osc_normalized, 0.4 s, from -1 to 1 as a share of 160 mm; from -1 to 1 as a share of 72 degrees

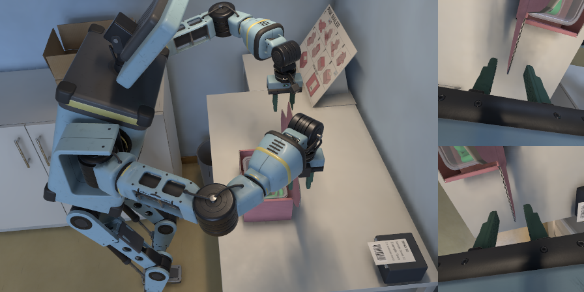R 574 -179 242, 1 1 -100, 100 8 1, 40. L 551 173 245, 1 -1 -100, -100 -8 -1, 43. Base. Camera 429 -1000 1172, -7 72 -69, 100 4 -5

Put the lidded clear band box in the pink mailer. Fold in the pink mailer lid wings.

[0.003, 0.003, -0.143, 0.000, 0.000, 0.000, 0.45, 0.006, 0.001, -0.146, 0.000, 0.000, 0.000, 0.45, 0.000, 0.000, 0.000]
